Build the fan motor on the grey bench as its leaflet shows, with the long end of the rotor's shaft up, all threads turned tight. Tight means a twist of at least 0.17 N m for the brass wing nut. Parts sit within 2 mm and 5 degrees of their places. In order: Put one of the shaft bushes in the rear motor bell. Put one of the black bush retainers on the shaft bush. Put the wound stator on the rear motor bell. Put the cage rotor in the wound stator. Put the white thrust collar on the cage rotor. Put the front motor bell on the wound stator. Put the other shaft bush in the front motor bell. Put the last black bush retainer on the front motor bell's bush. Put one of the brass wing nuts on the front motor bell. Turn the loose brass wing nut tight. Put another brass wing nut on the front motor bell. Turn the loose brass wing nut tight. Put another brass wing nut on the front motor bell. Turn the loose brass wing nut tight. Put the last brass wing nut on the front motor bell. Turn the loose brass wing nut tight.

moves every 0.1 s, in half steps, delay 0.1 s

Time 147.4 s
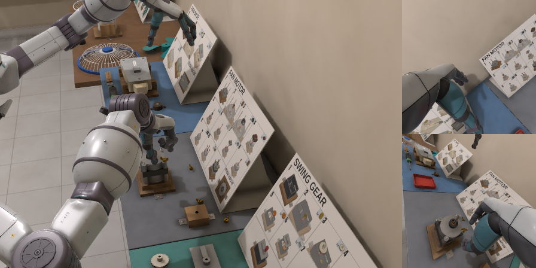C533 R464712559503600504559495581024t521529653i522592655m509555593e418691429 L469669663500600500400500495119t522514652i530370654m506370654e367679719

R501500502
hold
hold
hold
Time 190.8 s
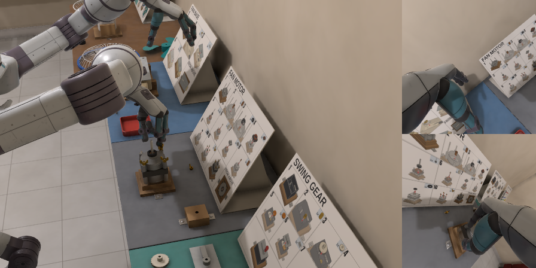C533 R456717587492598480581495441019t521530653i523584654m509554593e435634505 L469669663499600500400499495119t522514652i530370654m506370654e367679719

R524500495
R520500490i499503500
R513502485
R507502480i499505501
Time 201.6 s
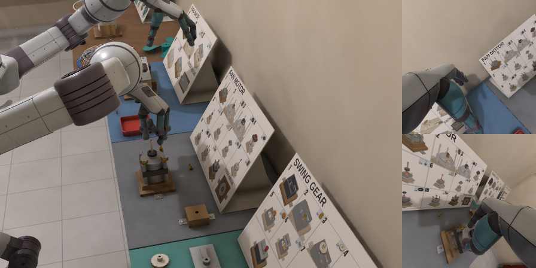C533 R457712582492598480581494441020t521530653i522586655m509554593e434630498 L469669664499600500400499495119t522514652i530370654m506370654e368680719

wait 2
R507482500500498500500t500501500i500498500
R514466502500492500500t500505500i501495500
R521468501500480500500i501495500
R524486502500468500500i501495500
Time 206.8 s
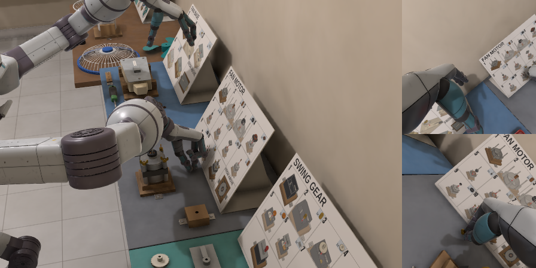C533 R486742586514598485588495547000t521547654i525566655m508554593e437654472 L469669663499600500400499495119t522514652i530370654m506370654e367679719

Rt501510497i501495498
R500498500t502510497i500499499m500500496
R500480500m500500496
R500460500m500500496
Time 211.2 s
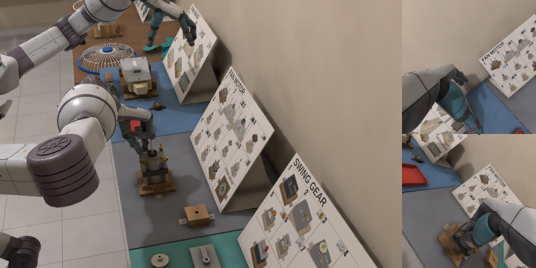C533 R449716574516598486583494556000t522548653i525567656m509556579e428647452 L469669663499600500400499495119t522514652i530370654m506370654e367679719

Ri499505501
Rt500499500i499503500
Rt500496500i499509500m500500501
Rt500491500i498513499m500499506
Rt500489500i498517498m500500507
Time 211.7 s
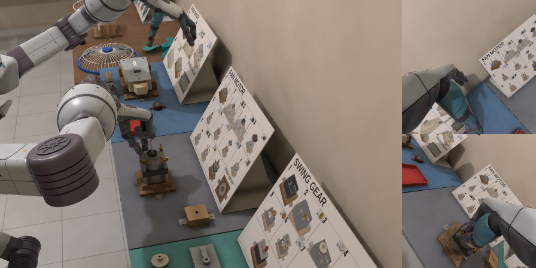C533 R449716574516598486583494556000t521544653i524571656m509555580e428647452 L469669663499600500400499495119t522514652i530370654m506370654e367679719

Rt500488500m500500504
Rt500489500i499508500m500498505
Rt500494500m500498505
Rt500498500m500500506
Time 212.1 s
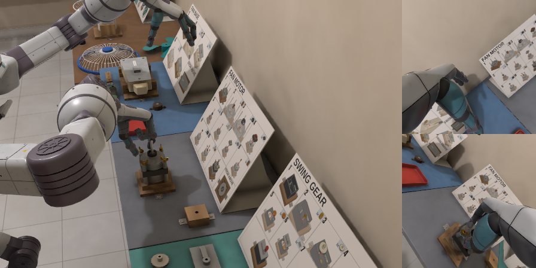C533 R449716574516598486583495556019t521530653i522586655m509553588e428647452 L469669663499600500400499495119t522514652i530370654m506370654e367679719

Rm500501503
R496492498m500501502
R490480497m500501501
R477476493
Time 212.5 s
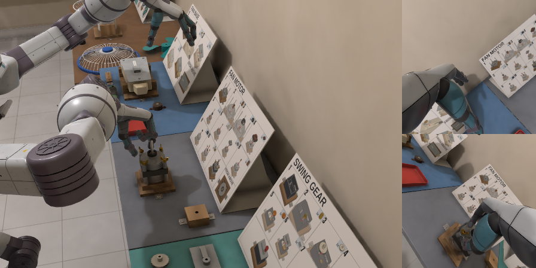C533 R448716574516598486583495556020t521530653i522587655m509554592e428647452 L469669663499600500400499495119t522514652i530370654m506370654e367679719

R457484487
R448498484e491486492
R453506485
R468514491
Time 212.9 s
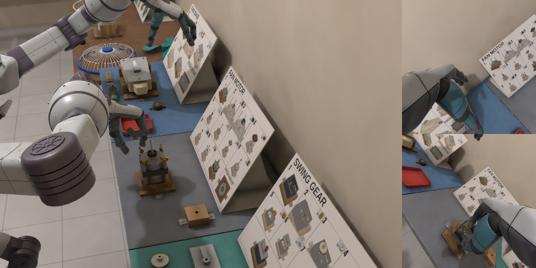C533 R440713572516598486583494556021t521530653i522587655m509554593e426644450 L469669663499600500400499495119t522514652i530370654m506370654e367679719

R485524497
R498526507
R506516518
R509504526
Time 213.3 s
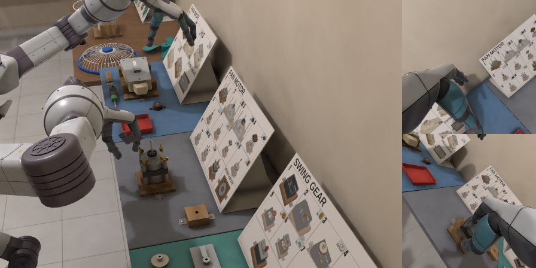C533 R437717572516598486583494556021t521530653i522587655m509554593e428647452 L469669663499600500400499495119t522514652i530370654m506370654e367679719

R508500524i500501500
R510500520
R515500513i500503500
R519500505e500496503
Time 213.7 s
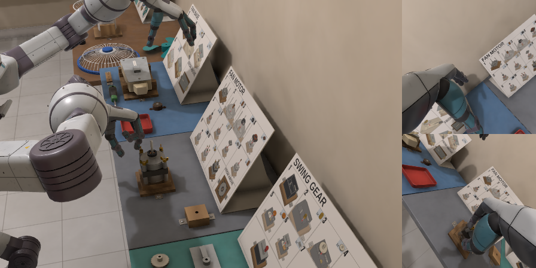C533 R439717576516598486583495556019t521530653i523584654m509554593e429647455 L469669664499600500400499495119t522514652i530370654m506370654e367679719

R522502496i499504501
R522500486i499504501
R519500475
R513500470
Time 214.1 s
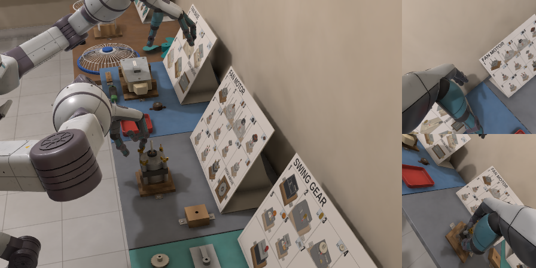C533 R443717575516598486583495556020t521530653i523586655m509555593e428647453 L469669664499600500400499495119t522514652i530370654m506370654e367679719

R505502466i498502500
R494502469i499500500
R486502475i499498500
R479502486i500496500e493494490
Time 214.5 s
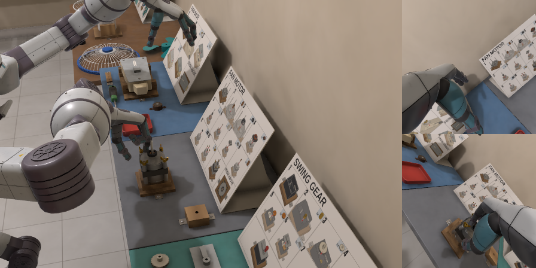C533 R444717569516598486583494556023t521530653i522591655m509555593e425649447 L469669663499600500400499495119t522514652i530370654m506370654e367679719

R476502498i500495499
R476500511i500494499
R479500521i500494499
R483500531i500495499
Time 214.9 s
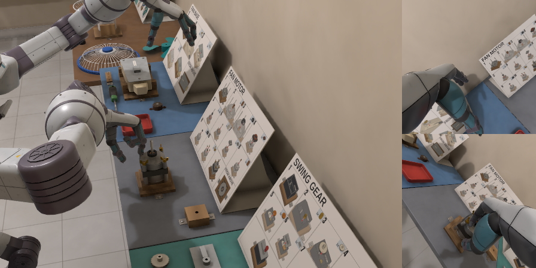C533 R440717569516598486583494555022t521530653i522588655m509555593e426647448 L469669663499600500400499495119t522514652i530370654m506370654e368679719

R489502538i500496499
R501502537
R512502529i499501500e511494527
R521502514i499503501
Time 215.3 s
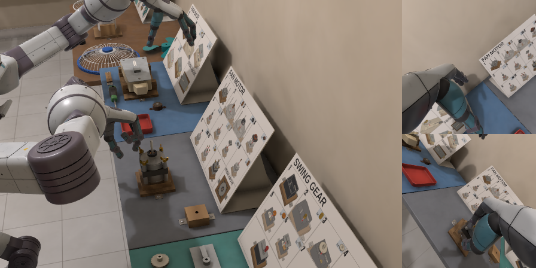C533 R438717575516598486583494555018t521530653i523581654m509555593e429647454 L469669664499600500400499495119t522514652i530370654m506370654e367679719

R524500502i499505501
R523500490i498506501
R521500481
R515500473i498506501
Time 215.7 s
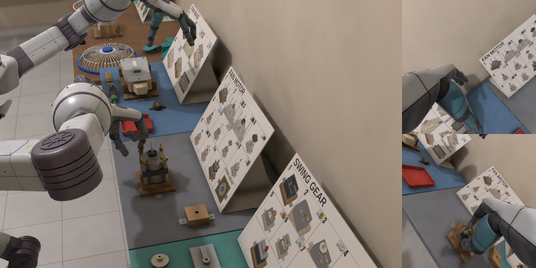C533 R442718576516598486583495556019t521530653i523584654m509555593e429647454 L469669664499600500400499495119t522514652i530370654m506370654e367679719

R510502467
R501502464
R491502469
R483500481i500497499e489494486
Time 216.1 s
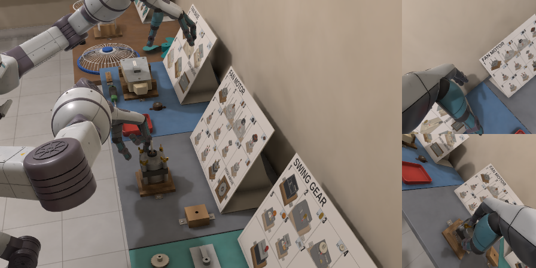C533 R444718570516598486583494556023t521530653i522591656m509555593e426649447 L469669663499600500400499495119t522514652i530370654m506370654e367679719

R477500493i500495499e494488499
R475500507i500494499
R478500517i500494499
R482500526i500493499
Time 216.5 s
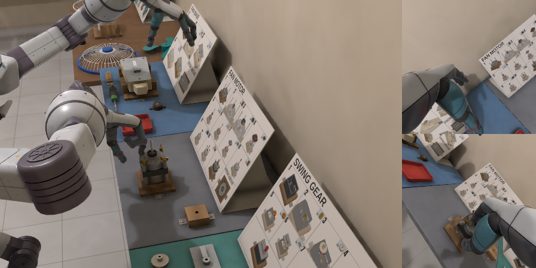C533 R440718569516598486583494555022t521530653i522589655m509555593e426647448 L469669663499600500400499495119t522514652i530370654m506370654e368679719

R487500535
R495500536i500498500
R507502532i499501500
R516502521i499503500
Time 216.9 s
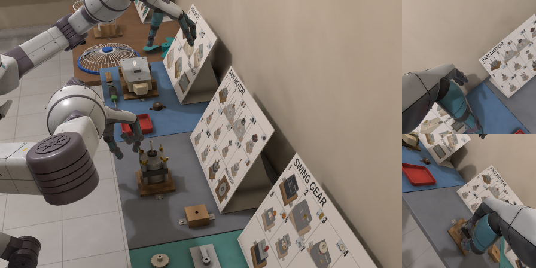C533 R438718575516598486583494555018t521530653i523581654m509555593e429647455 L469669664499600500400499495119t522514652i530370654m506370654e367679719

R524500509i499505501
R520500503i499506501
Ri498507501
Ri499506501
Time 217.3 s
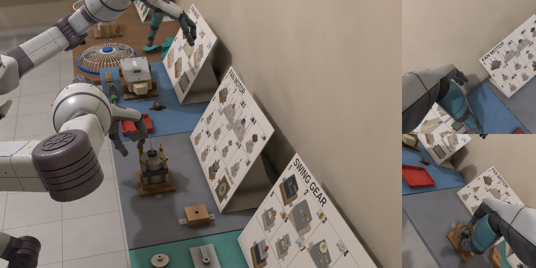C533 R442718577516598486583495556019t521530653i523583654m509555593e430648456 L469669663499600500400499495119t522514652i530370654m506370654e367680719

R502500499i499505501
Ri499504501
R503500498
R508500491e494494492
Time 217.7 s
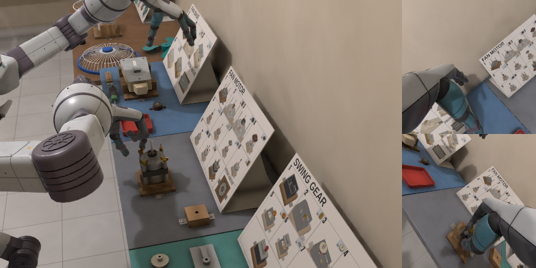C533 R442718577516598486583495556021t521530653i522587655m509555593e430648455 L469669664499600500400499495119t522514652i530370654m506370654e367679719

R514500482i499502500
R515500473
R509502468
R500502467
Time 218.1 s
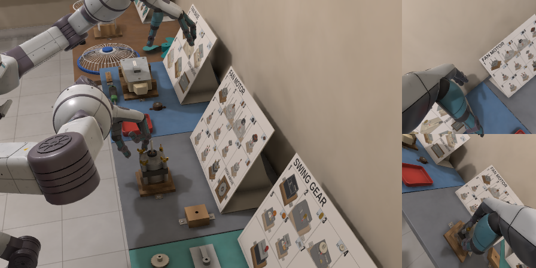C533 R444717573516598486583494556022t521530653i522589655m509555593e427648450 L469669664499600500400499495119t522514652i530370654m506370654e367679719

R491502472i500498499
R483500481i500496499
R477500493i500495499
R476500505i500494499e503490510
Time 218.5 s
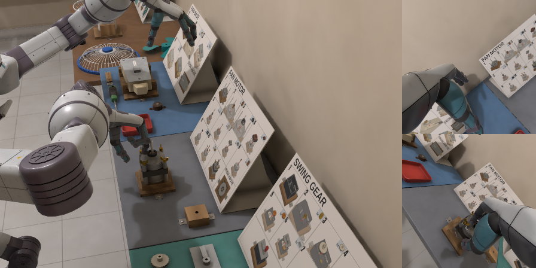C533 R442718568516598486583494556023t521530653i522591655m509555593e425649446 L469669663499600500400499495119t522514652i530370654m506370654e367679719

R478500517i500494499e509486521
R482500526i500493499
R485502534
R495502536i500497500
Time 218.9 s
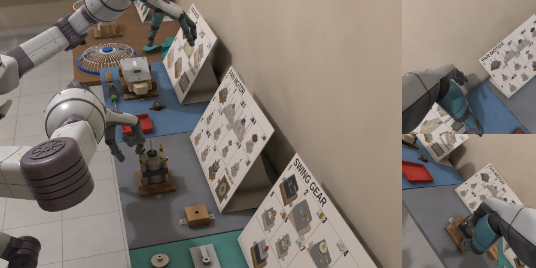C533 R439717571516598486583494555020t521530653i523584654m509555593e427647452 L469669663499600500400499495119t522514652i530370654m506370654e367679719

R507502532i499500500
R517500522i499503501
R522500509i499505501
R523500497i499506501
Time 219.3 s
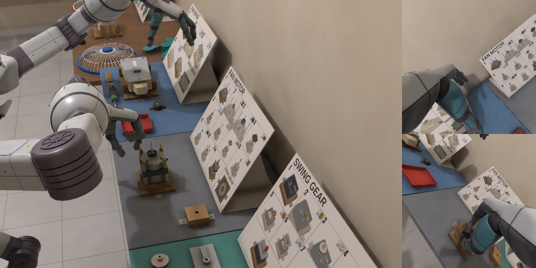C533 R440718576516598486583495556018t521530653i523581654m509555593e430647456 L469669664499600500400499495119t522514652i530370654m506370654e367679719

R523500487i499506501
R519500478i499506501e488502474
R514500472i498506501e484498469
R505500471
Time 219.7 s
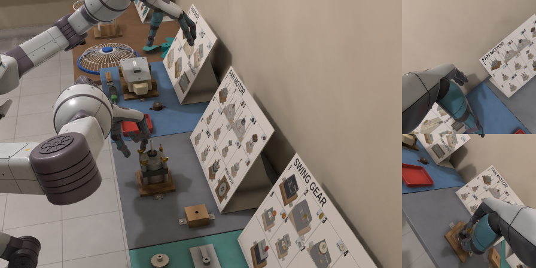C533 R444717574516598486583495556021t521530653i523587655m509555593e428648452 L469669664499600500400499495119t522514652i530370654m506370654e367679719

R498502471
R492502476
R487502483i500497499
R484500489i500496499
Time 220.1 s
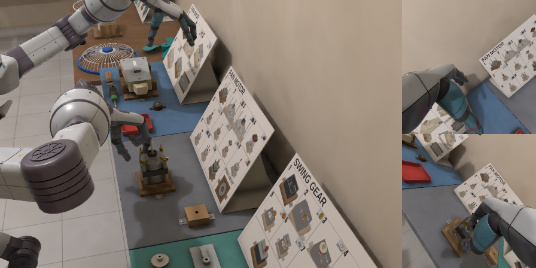C533 R444718570516598486583494556023t521530653i522591656m509555593e426648448 L469669663499600500400499495119t522514652i530370654m506370654e367679719

R482500496i500495499
R482500503i500494499
R483500511i500493499
R483500518
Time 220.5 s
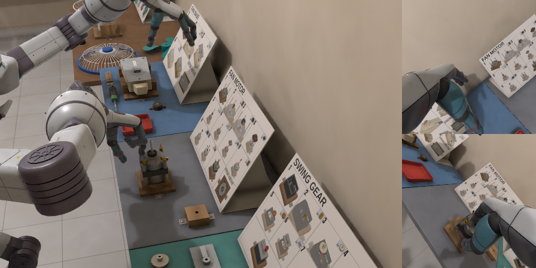C533 R440718569516598486583494555022t521530653i522590655m509555593e426648448 L469669663499600500400499495119t522514652i530370654m506370654e367679719

R486500521i500494499e509488526
R488500527
R493500528
R503502523
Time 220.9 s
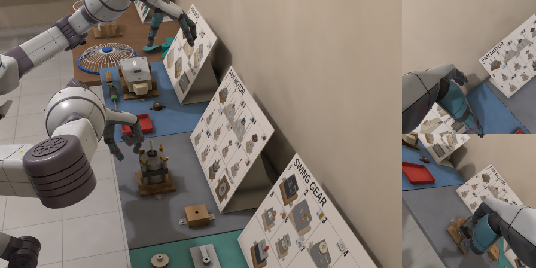C533 R438717572516598486583494555018t521530653i523582654m509555593e428646453 L469669663499600500400499495119t522514652i530370654m506370654e367679719

R509502518i499503501
R513500513i499505501
R514500509i498506501
R514500505i498506501
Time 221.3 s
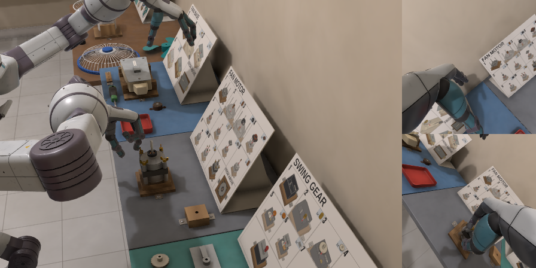C533 R439718576516598486583495556018t521530653i523581654m509555593e429646455 L469669663499600500400499495119t522514652i530370654m506370654e367679719

R514500502i498507501
R515500496i498508501
R514500492
R512500486i498506501
